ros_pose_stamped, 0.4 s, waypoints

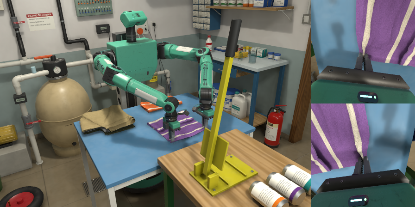R 755 -98 836, 0 0 -100, 100 0 0, 5. L 745 141 836, 0 0 -100, -100 0 0, 5. Base. Camera 1776 -706 1586, -81 41 -41, 47 88 -5
right_pose: {position: {x: 0.7548, y: -0.0979, z: 0.8360}, orientation: {x: 0.707, y: 0.707, z: 0.001, w: 0.001}}
right_gripper: {position: 0.0050}
left_pose: {position: {x: 0.7446, y: 0.1410, z: 0.8357}, orientation: {x: -0.708, y: 0.706, z: -0.003, w: 0.000}}
left_gripper: {position: 0.0052}
base: {forward: 0.0000, left: 0.0000, turn_left: 0.000}

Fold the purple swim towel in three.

right_pose: {position: {x: 0.7549, y: -0.0985, z: 0.8358}, orientation: {x: 0.707, y: 0.707, z: 0.000, w: 0.000}}
right_gripper: {position: 0.0000}
left_pose: {position: {x: 0.7440, y: 0.1410, z: 0.8351}, orientation: {x: -0.708, y: 0.706, z: 0.002, w: 0.004}}
left_gripper: {position: 0.0000}
base: {forward: 0.0000, left: 0.0001, turn_left: 0.000}
